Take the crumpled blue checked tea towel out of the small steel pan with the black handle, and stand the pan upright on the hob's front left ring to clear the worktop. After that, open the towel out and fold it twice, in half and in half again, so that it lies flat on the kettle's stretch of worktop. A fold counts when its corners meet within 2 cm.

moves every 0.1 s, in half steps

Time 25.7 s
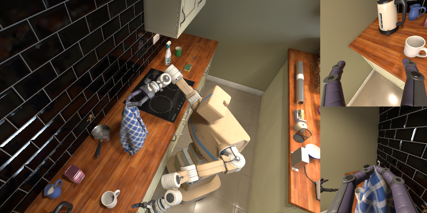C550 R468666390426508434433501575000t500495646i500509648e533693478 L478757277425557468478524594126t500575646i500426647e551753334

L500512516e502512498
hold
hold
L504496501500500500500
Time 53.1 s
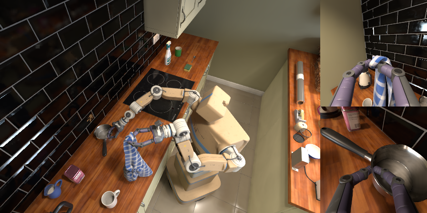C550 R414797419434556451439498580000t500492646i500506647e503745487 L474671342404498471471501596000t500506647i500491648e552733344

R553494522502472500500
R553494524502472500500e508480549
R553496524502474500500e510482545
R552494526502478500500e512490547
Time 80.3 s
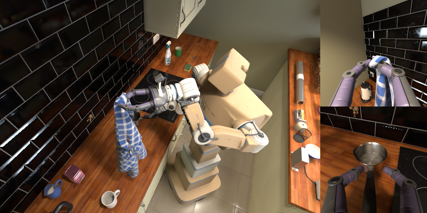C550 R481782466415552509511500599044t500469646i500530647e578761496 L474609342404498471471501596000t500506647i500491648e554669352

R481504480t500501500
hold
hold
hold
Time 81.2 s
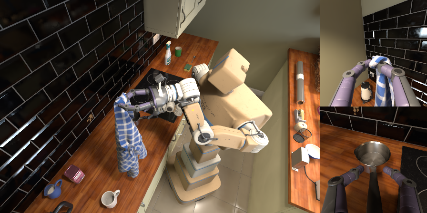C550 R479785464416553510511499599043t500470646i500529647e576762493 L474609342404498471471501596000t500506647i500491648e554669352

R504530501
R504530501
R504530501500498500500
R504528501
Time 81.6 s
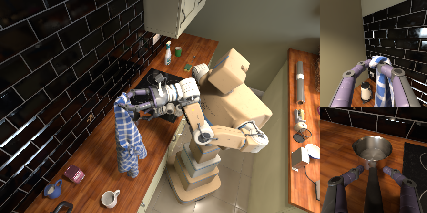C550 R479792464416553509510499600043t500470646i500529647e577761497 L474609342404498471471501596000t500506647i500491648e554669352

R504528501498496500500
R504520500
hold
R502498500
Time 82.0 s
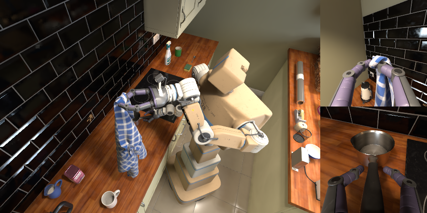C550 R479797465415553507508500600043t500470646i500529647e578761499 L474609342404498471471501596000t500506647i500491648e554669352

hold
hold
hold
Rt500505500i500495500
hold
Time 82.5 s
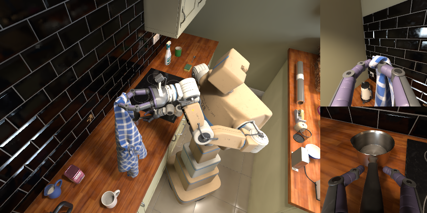C550 R479796465415553507508500600038t500473646i500528647e578761499 L474609342404498471471501596000t500506647i500491648e554669352

Rt500505500i500494500
Rt500505500i500494500
Rt500505500i500494500
Rt500505500i500494500
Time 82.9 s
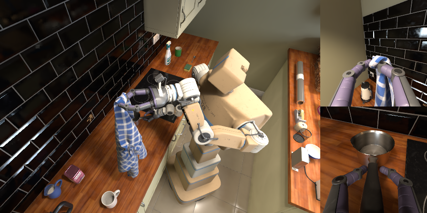C550 R479796465415553507508500600026t500479646i500521647e578761499 L474609342404498471471501596000t500506647i500491648e554669352

Rt500505500i500494500
Rt500500499i500494500
Rt500499500i500497500
Rt500511496i500485494
Rt500522491i500473486
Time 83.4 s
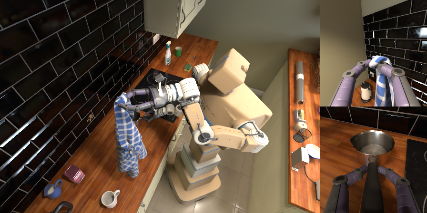C550 R479796465415553507508500600019t500481646i500516647e578761499 L474609342404498471471501596000t500506647i500491648e554669352

Rt500528487i500465479
hold
Ri500465480
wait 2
R502482498
R502470498500500502500
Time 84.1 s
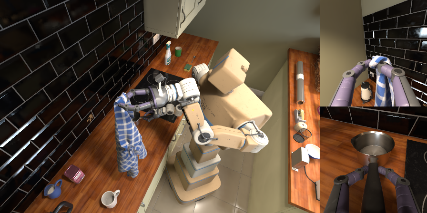C550 R479795465416553507508500600017t500482645i500516646e578761499 L474609342404498471471501596000t500506647i500491648e554669352

R504464500500500504500
R504462500501500506500e494500497
R504462500e491500495
R502462498501500506500e493502493
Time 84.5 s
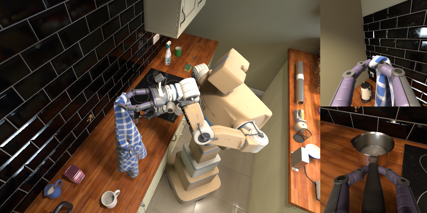C550 R479788465415552507508500600017t500482645i500516646e577761499 L474609342404498471471501596000t500506647i500491648e554669352

R502476498e497502492
Re498500496
R504494500
hold
hold
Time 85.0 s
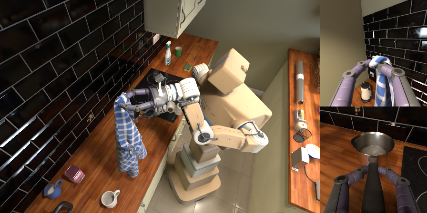C550 R479786465414551507508500600017t500482645i500516646e577761498 L474609342404498471471501596000t500506647i500491648e554669352

R504496500500502504500
R513494506
R533494522
R553492538500502502500
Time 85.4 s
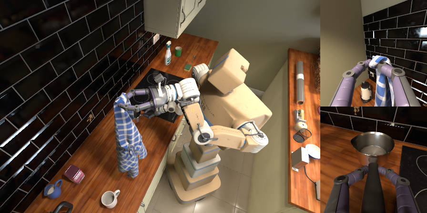C550 R482786467414550508509500600017t500482645i500516646e580761500 L474609342404498471471501596000t500506647i500491648e554669352

R568492548
R577492555500504504500e555476556
R575492555500504504500e553470556
R575492555500504502500e555464556
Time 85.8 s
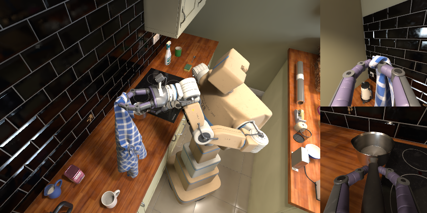C550 R496786478414550509511500599017t500482645i500516646e592756511 L474609342404498471471501596000t500506647i500491648e554669352

R575494555500504502500e555456556
R573496553502504504500e549450554
R573496551502504504500
R571496552500504502500
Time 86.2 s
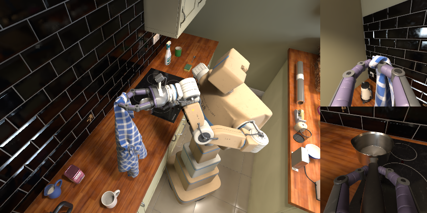C550 R512785489414550512513500599017t500482645i500516646e603745524 L474609342404498471471501596000t500506647i500491648e554669352

R569496550500504502500
R569498550500504502500
R571500550500504502500
R571500550500504502500
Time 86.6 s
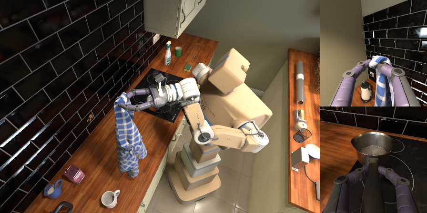C550 R526786500415550513516501599017t500482645i500516646e610732533 L474609342404498471471501596000t500506647i500491648e554669352

R571500550502504502500
R559504541502504504500
R544514531
R527522519500502502500
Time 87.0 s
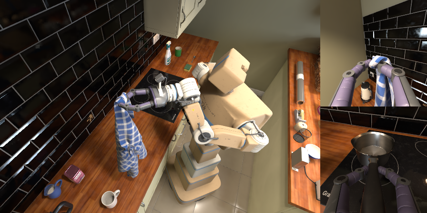C550 R538788509415550515518500598017t500482645i500516646e614723538 L474609342404498471471501596000t500506647i500491648e554669352

R513528508e493514495
R504524501
R502510498
hold
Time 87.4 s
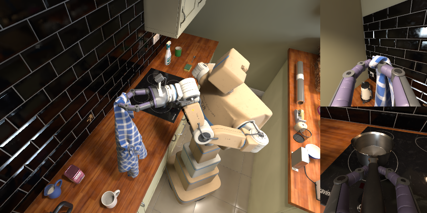C550 R539793510415550515518500598017t500482645i500516646e613725537 L474609342404498471471501596000t500506647i500491648e554669352

hold
hold
hold
hold
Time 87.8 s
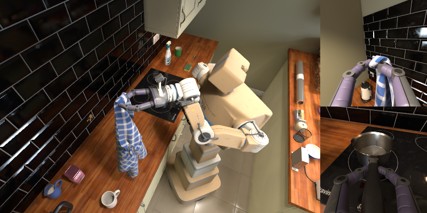C550 R539793510415550516518500598017t500482645i500516646e613725537 L474609342404498471471501596000t500506647i500491648e554669352

R502500500
R504504500
R504506498
R504506498
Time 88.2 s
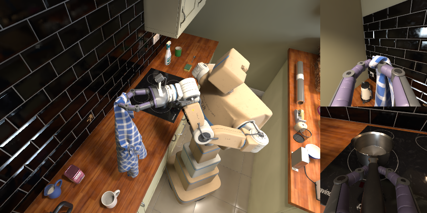C550 R539794510415550516518500598017t500482645i500516646e613725537 L474609342404498471471501596000t500506647i500491648e554669352

R502508498
R502508500
R504494500
hold
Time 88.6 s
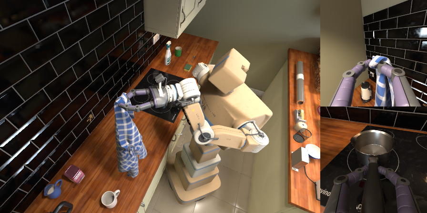C550 R539795510415550516518500598017t500482645i500516646e613726536 L474609342404498471471501596000t500506647i500491648e554669352

hold
hold
hold
hold
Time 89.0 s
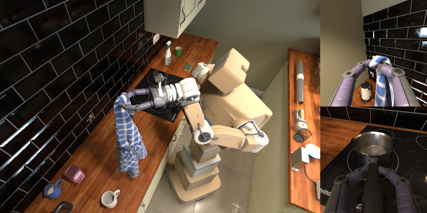C550 R539795510415550516518500598017t500482645i500516646e613726536 L474609342404498471471501596000t500506647i500491648e554669352

hold
hold
hold
hold
hold
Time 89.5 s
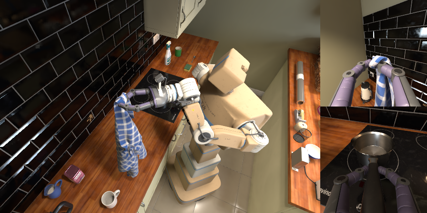C550 R539795510415550516518500598017t500482645i500516646e613726536 L474609342404498471471501596000t500506647i500491648e554669352

hold
hold
hold
R502498498500500500500t500521490i500469483
Rt500509497i500486495
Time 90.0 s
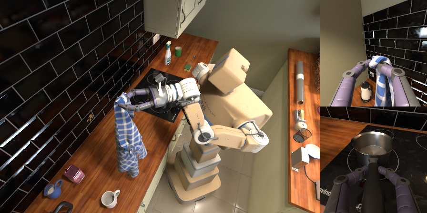C550 R539795510415551516518500598017t500482645i500516646e613726536 L474609342404498471471501596000t500506647i500491648e554669352

Rt500499500i500501500
Rt500497500i500503500
Rt500496500i500504500
Rt500487500i500513500
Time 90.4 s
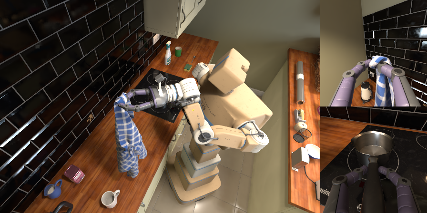C550 R539795510415551516518500598023t500479646i500519647e613726536 L474609342404498471471501596000t500506647i500491648e554669352

hold
Rt500493500i500509500
hold
hold
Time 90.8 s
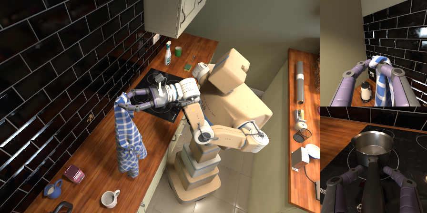C550 R539795510415551516518500598044t500469646i500530647e613726536 L474609342404498471471501596000t500506647i500491648e554669352

hold
hold
hold
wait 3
Le499504488
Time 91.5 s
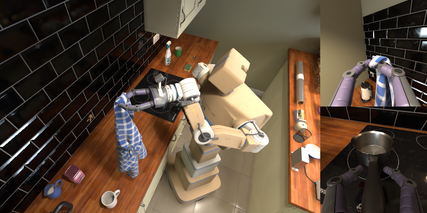C550 R539795510415551516518500598044t500469646i500530647e613726536 L474609342404498471471501596000t500506647i500491648e554669352

Le498508470
Le501506460
Le501508462
Le504502465
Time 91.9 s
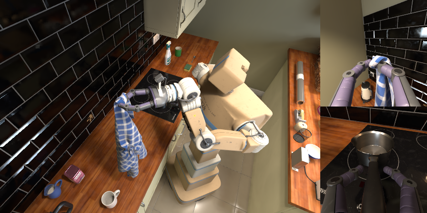C550 R539795510415551516518500598044t500469646i500530647e613726536 L474609342404498471470501596000t500506647i500491648e554670345

Le504500469
Le505496473
Le505492477
Le507488479
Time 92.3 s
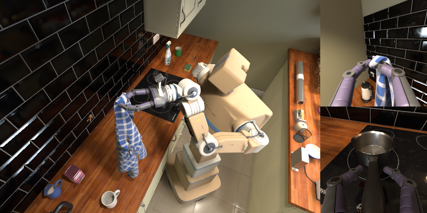C550 R539795510415550516518500598044t500469646i500530647e613726536 L474609342404498470470501596000t500506647i500491648e555670339

Le510484481
R502480498 L501494512500504502500
R499454494 L500492530500506502500
R494440485500498502500 L497490545500508504500
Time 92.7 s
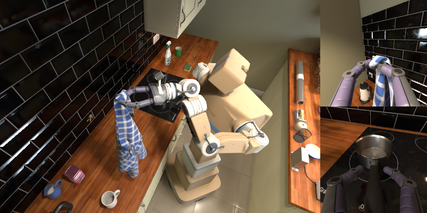C550 R539789509415551515518500598044t500469646i500530647e613724537 L474608346404497473473501596000t500506647i500491648e556667337

R487438475500494502500 L496490547501510506500e498492514
R475448459500482504500 L496490547501510506500
R460462440501470506500 L495490545499508504500
R451472429499464506500 L494490547499508504500
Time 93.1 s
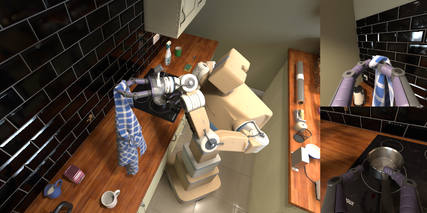C550 R532780499413549503503500600044t500469646i500530647e611722540 L472606356402493479479500598000t500506647i500491648e556666341

R450476426499464506500 L494488549499508506500
R450478426499462506500 L496488547501508506500
R452480423499462504500 L498488547501510506500
R454482423500462504500 L499490540501508506500
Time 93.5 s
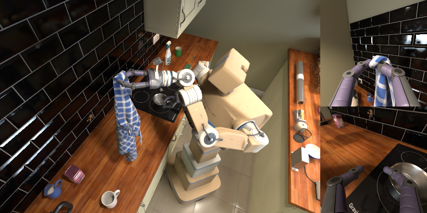C550 R521776483414546479477500597044t500469646i500530647e599725544 L470605367402490485485500599000t500506647i500491648e556664346

R456482419499464506500 L498490536499506506500
R459486410495466509500 L501492524
R458490402493470509500 L503496510500502502500
R461492396491472511500 L506498499
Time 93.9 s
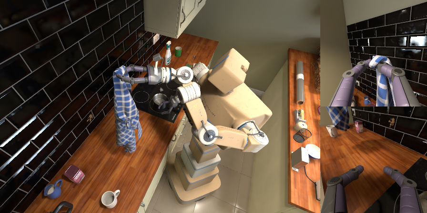C550 R511774463418539459455501590044t500469646i500530647e588731543 L469604372402488487487500599000t500506647i500491648e556664348

R462494392491474511500
R464498390491474511500e443552459
R466500387489472511500
R466500391489472509500
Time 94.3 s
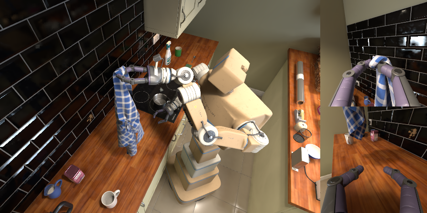C550 R503774440424529442439501580044t500469646i500530647e577743534 L469604371402488487487500599000t500506647i500491648e556664348

R467500393489474509500
R466498391491474511500
R468498387491472511500
R470498401491476509500
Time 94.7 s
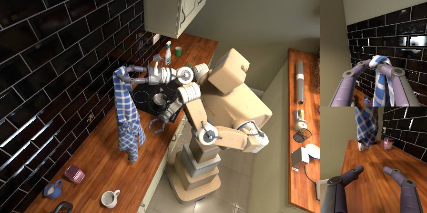C550 R495774418434519427426500567044t500469646i500530647e566751521 L469604371402488487487500599000t500506647i500491648e556664348

R476500416493480507500
R484500439495484505500
R491498459496488502500
R497498478498494502500
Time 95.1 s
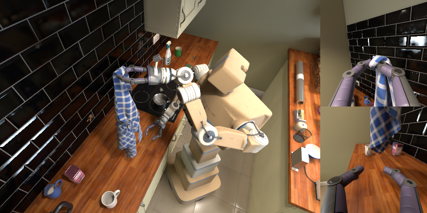C550 R491774406441514421420500560044t500469646i500530647e558754512 L469604371402488487487500599000t500506647i500491648e556664348

hold
hold
hold
hold
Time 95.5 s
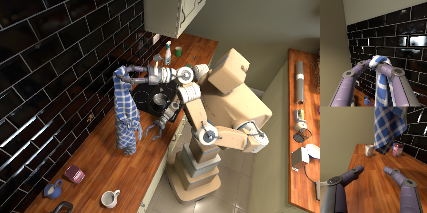C550 R491774406441514420420500560044t500469646i500530647e558754511 L469604372402487487487500599000t500506647i500491648e556664348

hold
R502498500 L505498495
hold
hold
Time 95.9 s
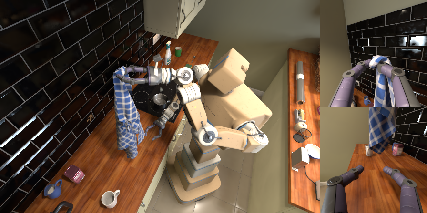C550 R491774406441514420420500560044t500469646i500530647e558754511 L469604371402488487487500599000t500506647i500491648e555664348

hold
hold
hold
hold
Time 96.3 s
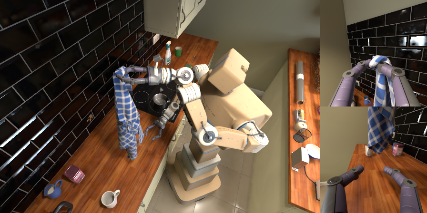C550 R491774406441514420420500560044t500469646i500530647e558754511 L469604371402488487487500599000t500506647i500491648e555664348

hold
hold
hold
hold
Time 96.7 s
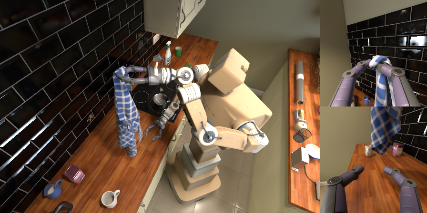C550 R491774406441514420420500560044t500469646i500530647e558754511 L469604371402488487487500599000t500506647i500491648e555664348

hold
hold
hold
hold
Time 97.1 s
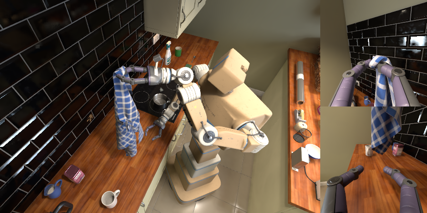C550 R491774406441514420420500560044t500469646i500530647e558754511 L469604371402488487487500599000t500506647i500491648e555664348

hold
hold
hold
hold
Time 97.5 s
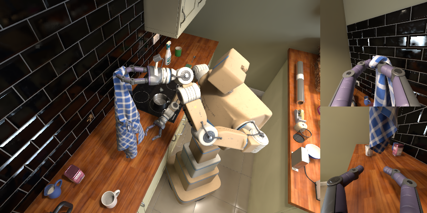C550 R491774406441514420420500560044t500469646i500530647e558754511 L469604371402488487487500599000t500506647i500491648e555664348

hold
hold
hold
hold
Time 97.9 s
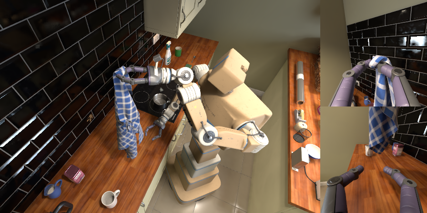C550 R491774406441514420420500560044t500469646i500530647e558754511 L469604371402488487487500599000t500506647i500491648e555664348

hold
hold
hold
hold
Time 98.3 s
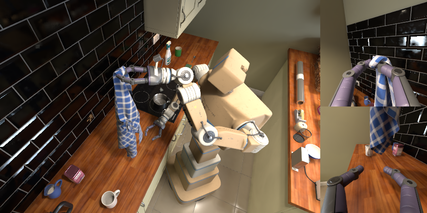C550 R491774406441514420420500560044t500469646i500530647e558754511 L469604371402488487487500599000t500506647i500491648e555664348

hold
hold
hold
hold
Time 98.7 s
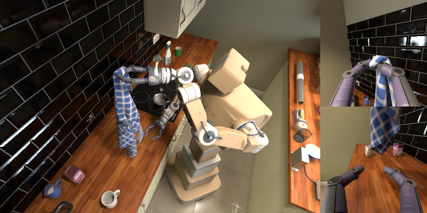C550 R491774406441514420420500560044t500469646i500530647e558754511 L469604371402488487487500599000t500506647i500491648e555664348

hold
hold
hold
hold
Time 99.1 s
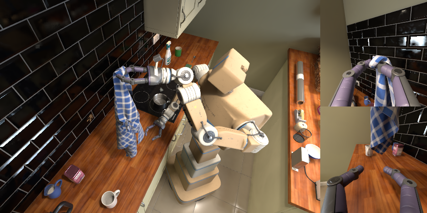C550 R491774406441514420420500560044t500469646i500530647e558754511 L469604371402488487487500599000t500506647i500491648e555664348

hold
hold
hold
hold
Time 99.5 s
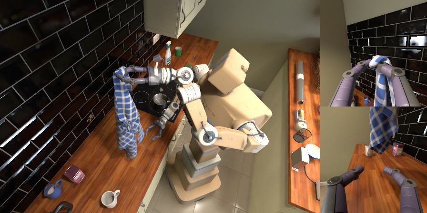C550 R491774406441514420420500560044t500469646i500530647e558754511 L469604371402488487487500599000t500506647i500491648e555664348

hold
hold
hold
hold
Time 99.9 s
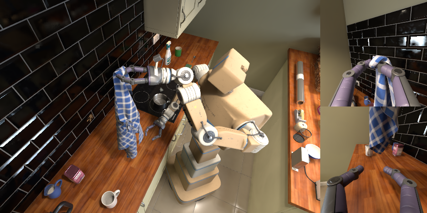C550 R491774406441514420420500560044t500469646i500530647e558754511 L469604371402488487487500599000t500506647i500491648e555664348

hold
hold
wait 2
R500498500500494500500t500502500i500496499 L512496499500510500500
R496498502500488500500t500510498i500484496 L520496500500520502500
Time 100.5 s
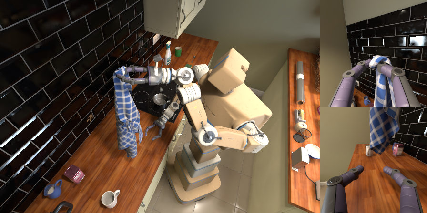C550 R491774406442514420419500558044t500469646i500530647e557754512 L470604371401488490490500599000t500506647i500491648e555665347

R492498503500486500500t500504500i500494499 L522496497502524502500
R490500503500486500500t500513497i500482495 L522496497502526504500e493528493
R491498505500484500500t500498501i500505502 L524494499500526504500
R493498505500484500500 L526494497500526504500
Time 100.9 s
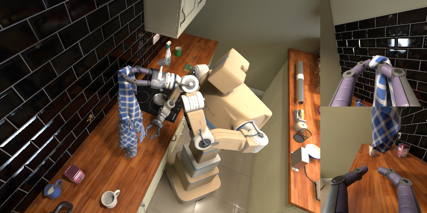C550 R489775407451514414413500549019t500480644i500516644e551751514 L474603372401485508508499600000t500506647i500491648e553671347

R493498505500484500500 L526494499502528504500e496512502
R493500505500484500500i500505501 L524496499502528504500e499504494
R492498503500484500500 L524496497500528502500e502496488
R492498503500484500500 L524496497500528502500e503494490
